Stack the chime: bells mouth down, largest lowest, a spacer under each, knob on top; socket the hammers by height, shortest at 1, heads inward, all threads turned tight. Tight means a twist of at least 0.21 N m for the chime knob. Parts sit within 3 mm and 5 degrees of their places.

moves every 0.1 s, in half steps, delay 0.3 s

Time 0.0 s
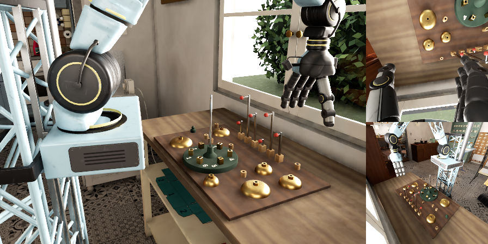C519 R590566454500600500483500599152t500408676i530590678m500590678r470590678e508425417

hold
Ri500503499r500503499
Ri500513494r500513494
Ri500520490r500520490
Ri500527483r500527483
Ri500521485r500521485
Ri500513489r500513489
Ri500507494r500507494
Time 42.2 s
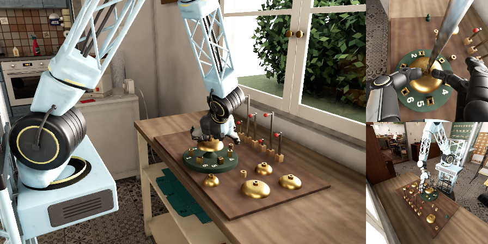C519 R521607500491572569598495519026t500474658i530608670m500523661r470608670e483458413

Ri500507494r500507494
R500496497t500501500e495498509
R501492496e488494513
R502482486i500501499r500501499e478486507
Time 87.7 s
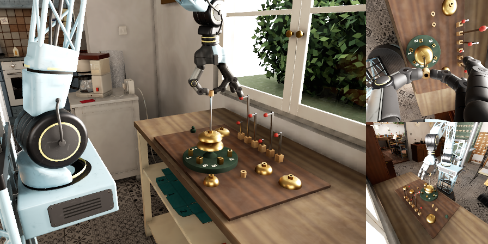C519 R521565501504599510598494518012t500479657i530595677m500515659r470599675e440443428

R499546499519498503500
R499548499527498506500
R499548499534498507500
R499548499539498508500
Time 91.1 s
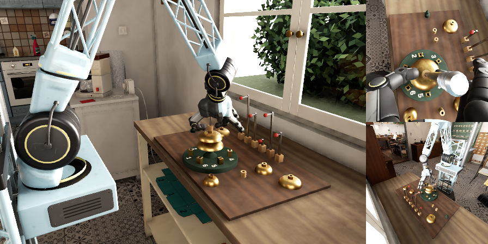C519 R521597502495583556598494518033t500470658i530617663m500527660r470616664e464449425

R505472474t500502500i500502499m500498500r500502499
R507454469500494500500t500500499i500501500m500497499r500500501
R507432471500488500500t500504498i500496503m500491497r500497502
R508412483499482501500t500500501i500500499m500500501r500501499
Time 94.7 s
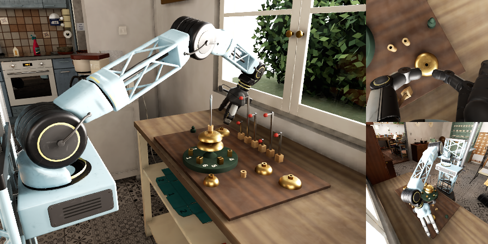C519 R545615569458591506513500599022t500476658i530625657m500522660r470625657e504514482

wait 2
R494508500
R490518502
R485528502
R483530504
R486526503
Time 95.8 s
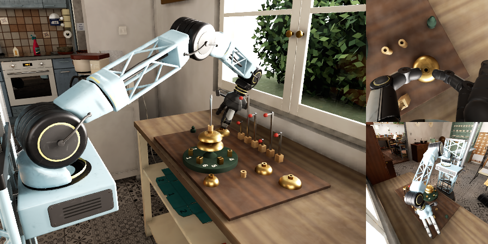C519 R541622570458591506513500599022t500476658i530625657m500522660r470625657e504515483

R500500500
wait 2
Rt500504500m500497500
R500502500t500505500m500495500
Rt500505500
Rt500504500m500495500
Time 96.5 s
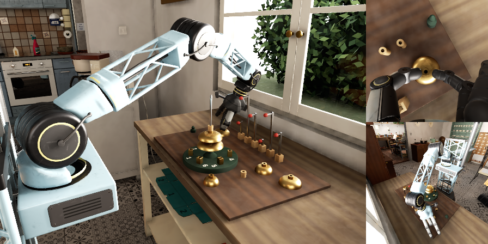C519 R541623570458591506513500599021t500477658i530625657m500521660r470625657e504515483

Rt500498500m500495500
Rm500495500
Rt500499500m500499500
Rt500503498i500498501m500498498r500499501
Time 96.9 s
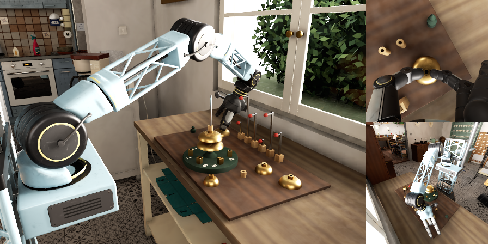C519 R541623570458591506513500599011t500481658i530625657m500515660r470625657e504515483

Rt500507497i500495505m500493496r500496504
Rt500510496i500493506m500488494r500492506
Ri500492506m500487493r500492507
Ri500492506r500492506
Rt500509495i500492506m500486492r500492506
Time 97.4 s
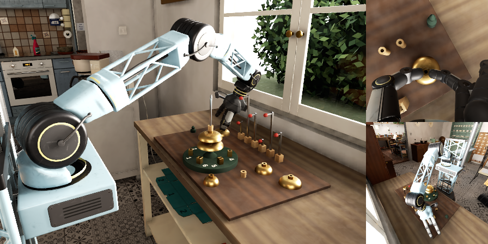C519 R541623570458591506513500599010t500480658i530622660m500514660r470622659e504515483

Ri500492505r500492505
Ri500492505
Ri500492505
R501498499i500492505r500504498
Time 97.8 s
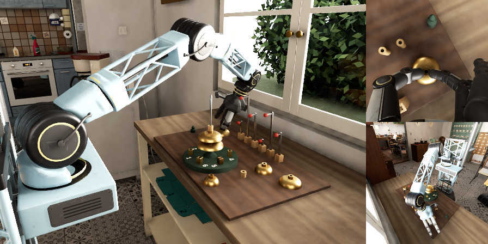C519 R541623570458591506513500599010t500481658i530612667m500514660r470608670e504515483

R501496499i500492504
R500494500
R500492500
R500492500i500497501r500499500
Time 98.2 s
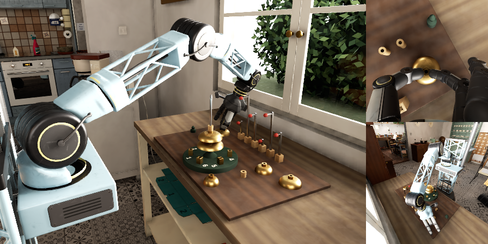C519 R541623570458591506513500599010t500481658i530602673m500514660r470605672e504515483

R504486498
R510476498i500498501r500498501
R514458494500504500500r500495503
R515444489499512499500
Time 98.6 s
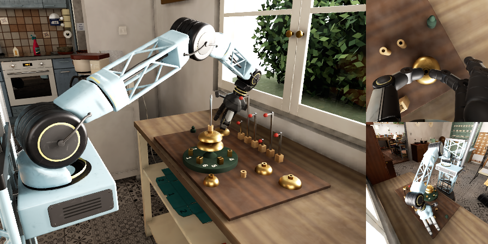C519 R541622570458591506513500599010t500481659i530596676m500514660r470606671e504515482

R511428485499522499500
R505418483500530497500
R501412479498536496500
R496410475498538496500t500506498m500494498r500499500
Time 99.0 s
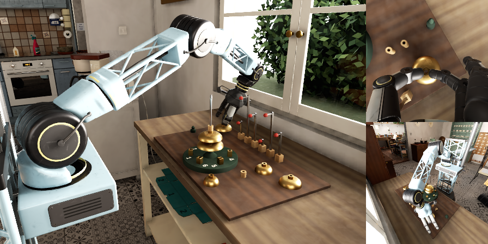C519 R544613569459591508518500598010t500481659i530595676m500514660r470602674e503509479

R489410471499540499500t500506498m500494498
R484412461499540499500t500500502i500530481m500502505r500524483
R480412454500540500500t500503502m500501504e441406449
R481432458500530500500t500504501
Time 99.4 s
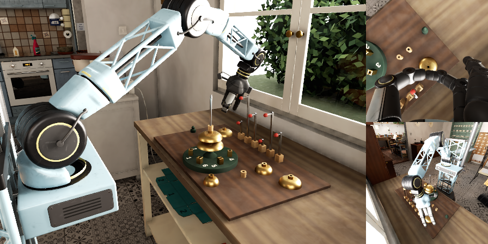C519 R544596565465592516542500591000t500487656i530595676m500505656r470600674e496490470

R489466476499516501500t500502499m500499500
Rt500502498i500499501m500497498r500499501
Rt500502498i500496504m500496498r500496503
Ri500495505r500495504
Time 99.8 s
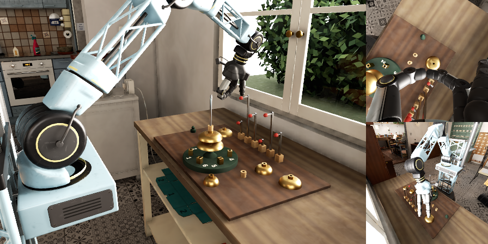C519 R540581557470592525563500578000t500487659i530623658m500508660r470624658e486476462

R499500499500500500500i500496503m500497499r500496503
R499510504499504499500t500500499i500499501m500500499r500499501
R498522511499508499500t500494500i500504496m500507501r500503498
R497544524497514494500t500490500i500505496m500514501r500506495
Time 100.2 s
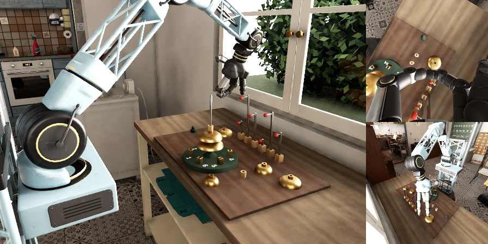C519 R540581557470592524563501577000t500487658i530620661m500507659r470619661e487476462

R494566536495520493500t500490500i500505496m500513501
R493582543494528492500i500505496
R496590543491532492500i500505496
R505592530491536492500
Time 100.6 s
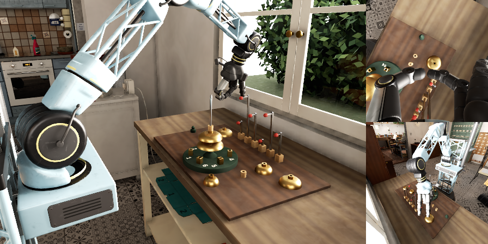C519 R540587560473593524569501573012t500481658i530619662m500516660r470623659e486478466

R515586519491536492500
R523570499495532493500i500502498
R524552489497528494500
R518532487500520497500
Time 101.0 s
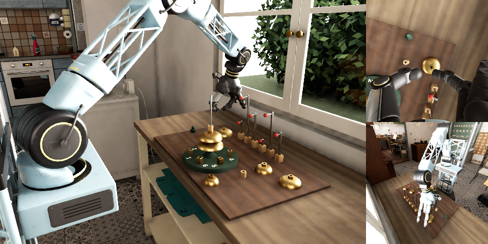C519 R540605567483596523583502555022t500476658i530623659m500521660r470624657e484485476

R511516491500512497500i500503497
R506506497
hold
R500500500500500500500
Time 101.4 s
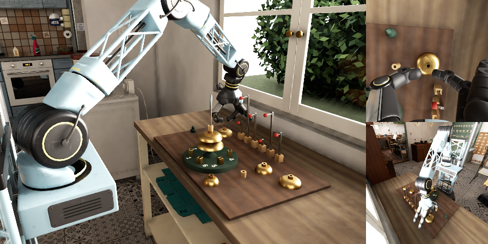C519 R545615566489597524592500540022t500476658i530623659m500521660r470624657e485487478

hold
hold
R500508503
R500520506
R499530510
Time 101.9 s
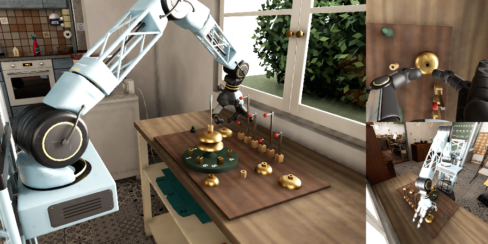C519 R545615565490597524592500539022t500476658i530622659m500521660r470624657e484487478

R499534510500502500500
R499526510
R500518506
R499508501
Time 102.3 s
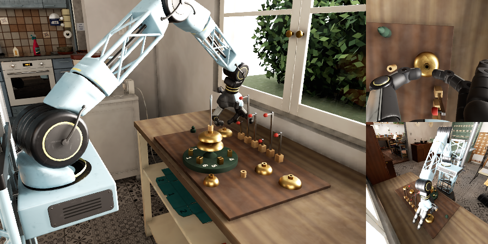C519 R545620567490597524592500539022t500476658i530622659m500521660r470624657e486490480

hold
R500502500
hold
hold
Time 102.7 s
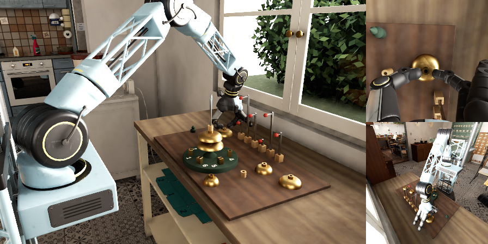C519 R545623568490597524592500538022t500476658i530622659m500521660r470624657e486491481

hold
R500500500t500502500i500502498m500498500
R501502501t500505500m500495500
Rt500505500m500495500
Rt500504500m500495500
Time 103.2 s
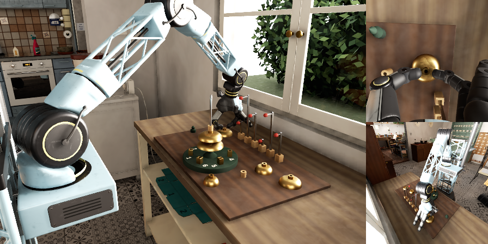C519 R545623568490597524592500538022t500476658i530622659m500521660r470624657e486491481

Rt500499500m500495500
Rm500495500
Rm500495500
Rt500501499m500498499
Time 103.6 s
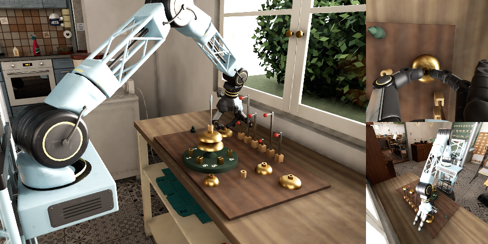C519 R545623568490597524592500538012t500480658i530621660m500515660r470624657e487492482

Rt500504498i500501499m500496497r500498501
Ri500499500m500496497r500496503
Rt500505498i500498502m500494497r500494505
Rt500505498i500498501m500493496r500493506
Rt500506498i500499501m500492496r500492506
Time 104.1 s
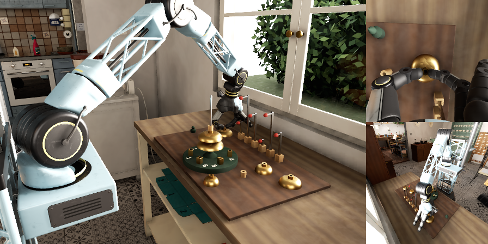C519 R545623568490597524592500538010t500479658i530620661m500513660r470623659e487492482

Ri500499501m500491495r500492506
Rt500507497i500499500m500490495r500493505
Ri500499501m500489494r500493505
R501498499t500507496i500498501
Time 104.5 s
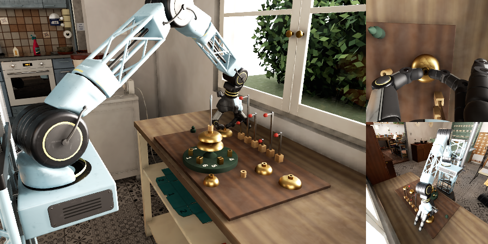C519 R545623568490597524592500538010t500480658i530614666m500513660r470614665e487492482

R501496499t500508496i500494504m500488493r500496502
R500494500
R500492500t500509495i500493504m500486492r500496502
R500490500t500510495i500494503m500485492r500494503
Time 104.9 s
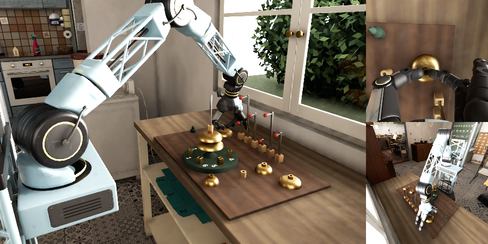C519 R545623568490597524592500538010t500480658i530613667m500513661r470607670e487492482

R500488500i500494503r500493504
R499488499i500493504r500494503
R499488499i500493504m500485491r500495502
hold
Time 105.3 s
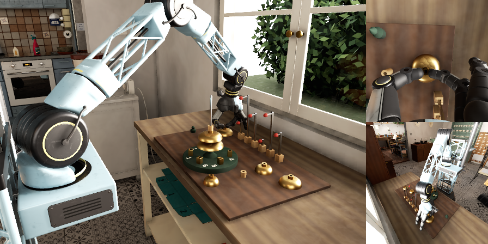C519 R545622568490597524592500538010t500480659i530604672m500513661r470601673e486491481

hold
hold
R501492499
R501482496
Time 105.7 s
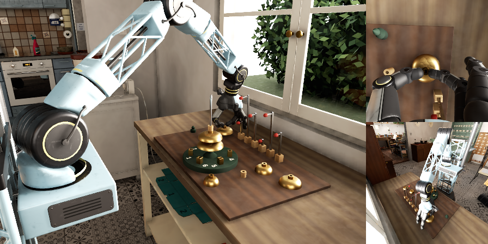C519 R545620568490597524592500538010t500480659i530597676m500513661r470595676e486490481

R497464492
R488446489497502500500
R475428485496504499500
R465416482496504499500
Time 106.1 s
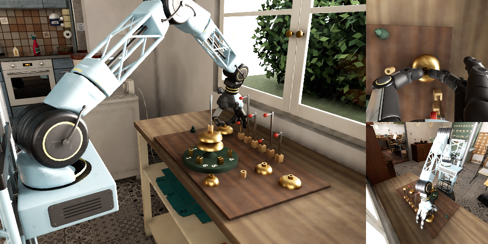C519 R545617567490597524592500538010t500480659i530597676m500513661r470595676e485488480

R459408468496504499500
R460406458497504500500
R460406449
R461408445500502503500
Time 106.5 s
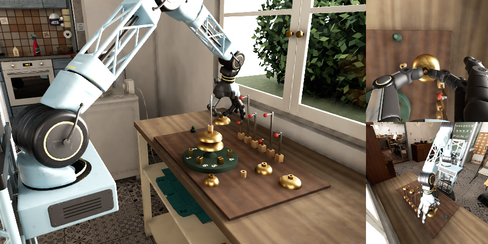C519 R539602563492597522594500535010t500480659i530597676m500513661r470595676e476477475

R461408442500502503500
R461408439500504503500
R463408436
R469412433501504501500
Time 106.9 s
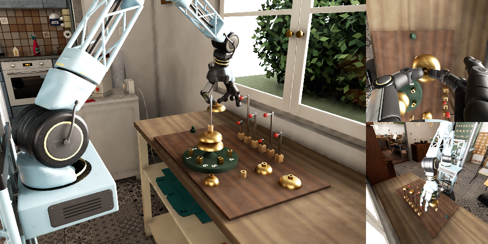C519 R531584553492597522594500534010t500480659i530597676m500513661r470595676e466463463

R478424423500508503500
R489434414500512503500
R499442407500514503500
R502448409500514503500
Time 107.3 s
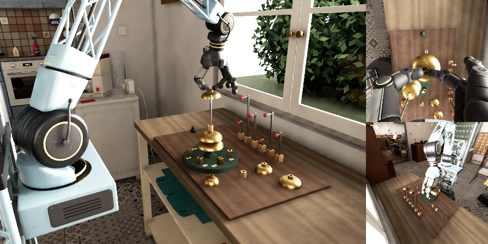C519 R524566539492597524595500530010t500480659i530597676m500513661r470595676e455452449

R503460426500512503500
R504474449499510501500
R502488472
R499494486
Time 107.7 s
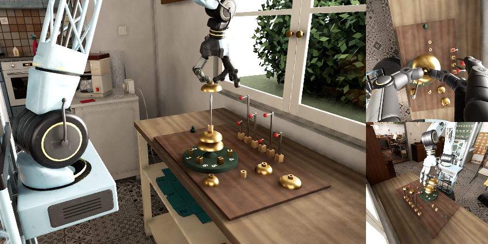C519 R524556522493596525598501521010t500480659i530597676m500513661r470595676e447446436

R500496494500500500500
hold
R501498499
hold
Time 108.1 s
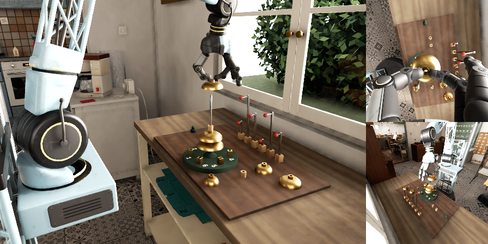C519 R524555518494597525598502518010t500480659i530597676m500513661r470595676e445445433

hold
hold
hold
R500498492
